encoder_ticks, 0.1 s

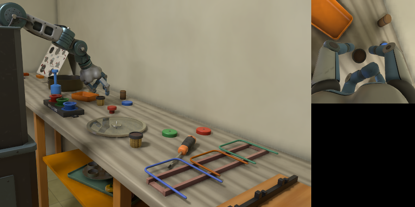R joints 7 79 27 93 -9 28 82, 307 -571 73, 17 -52 -84, -95 -32 0, 68, tips 0 -43 157, 33 0 157, 0 43 157, 24 0 98. Torso joints 535. Base. Camera -947 63 370, 76 -60 -24, -61 -79 4
2129,2950,2356,3104,1947,2363,2977,68,0,-43,157,33,0,157,0,43,157,24,0,98,535,0,0,2048

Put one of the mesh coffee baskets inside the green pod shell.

2128,2948,2363,3106,1949,2354,2976,67,0,-43,157,33,0,158,0,43,157,23,0,98,535,0,0,2048
